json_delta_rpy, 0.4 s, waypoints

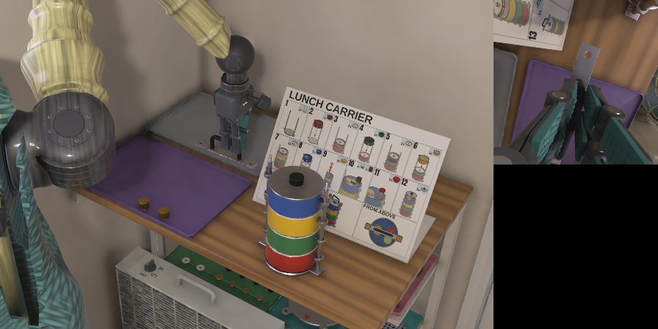R 465 -571 1053, 1 0 -100, -69 72 -1, 10. Base. Camera -882 -269 1985, 79 -20 -59, -23 -97 2

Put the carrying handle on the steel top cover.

{"arm": {"position": {"x": -103.8, "y": -63.2, "z": 93.8}, "rotation": {"roll": -0.5, "pitch": 0.1, "yaw": -2.8}, "grip": 0.00}, "base": {"forward": 0.1, "left": 0.0, "turn_left": 0.0}}
